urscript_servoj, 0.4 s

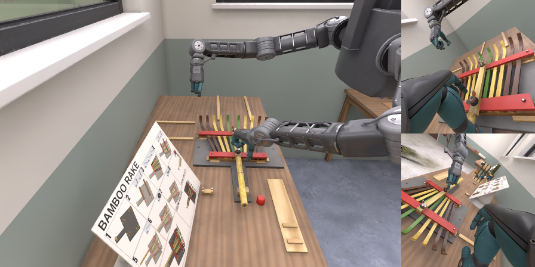R joints 68 20 -52 46 89 -84 -73, 665 -153 180, 0 0 -100, 0 100 0, 25, tips 16 19 106, 16 75 108, 6 43 74, -10 40 66. L joints 70 60 -101 108 87 -19 -21, 484 146 70, 10 -18 -98, -49 85 -21, 53, tips 15 0 124, 15 -93 125, 7 -44 74, -10 -40 66. Torso joints 397. Base. Camera 621 937 650, 3 -84 -54, -100 -4 0
servoj([1.1879, 0.3492, -0.9051, 0.8037, 1.5617, -1.4726, -1.2674]) # right
rq_move(190) # right
set_thumb([0.016, 0.019, 0.106]) # right
set_index([0.016, 0.075, 0.108]) # right
set_middle([0.006, 0.043, 0.074]) # right
set_ring([-0.010, 0.040, 0.066]) # right
servoj([1.2156, 1.0534, -1.7624, 1.8921, 1.5268, -0.3252, -0.3674]) # left
rq_move(114) # left
set_thumb([0.015, 0.000, 0.124]) # left
set_index([0.015, -0.093, 0.125]) # left
set_middle([0.007, -0.044, 0.074]) # left
set_ring([-0.010, -0.040, 0.066]) # left
set_torso([0.397])
set_base([0.000, 0.000, 0.0000])

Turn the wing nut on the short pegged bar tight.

rq_move(189) # right
set_middle([0.006, 0.043, 0.075]) # right
servoj([1.1919, 1.0318, -1.7725, 1.8811, 1.4604, -0.3027, -0.3172]) # left
set_thumb([0.015, -0.001, 0.124]) # left
